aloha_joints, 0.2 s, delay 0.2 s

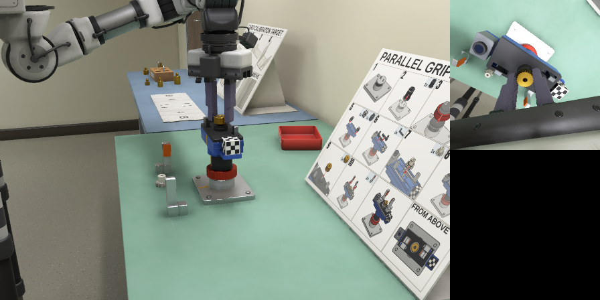R joints -5 107 84 106 71 91 43, 542 -361 153, 0 0 -100, 58 -82 0, 25. Torso joints 566. Base. Camera 178 -1156 367, 40 86 -31, 90 -43 -2
[-0.095, 1.876, 1.459, 1.856, 1.246, 1.590, 0.745, 0.22, 0.566, 0.000, 0.000, 0.000]

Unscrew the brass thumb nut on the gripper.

[-0.098, 1.917, 1.490, 1.855, 1.214, 1.550, -0.162, 0.00, 0.566, 0.000, 0.000, 0.000]
